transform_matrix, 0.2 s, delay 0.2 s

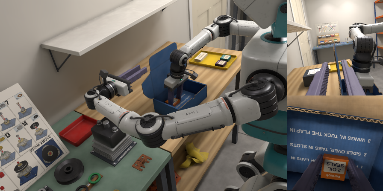R 485 11 18, 17 -1 -98, 12 99 1, 53. L 556 136 256, -12 -99 0, -99 12 1, 29. Base. Camera -83 849 761, 56 -61 -56, -79 -59 -15
right matrix: -0.978 0.118 0.175 0.485 0.117 0.993 -0.014 0.011 -0.175 0.006 -0.985 0.018; gripper: 0.053
left matrix: 0.010 -0.993 -0.117 0.556 0.001 0.117 -0.993 0.136 1.000 0.010 0.002 0.256; gripper: 0.029
base: 0.000 0.000 0.000

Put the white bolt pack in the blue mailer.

right matrix: -0.978 0.117 0.175 0.485 0.116 0.993 -0.014 0.011 -0.175 0.006 -0.985 0.024; gripper: 0.068
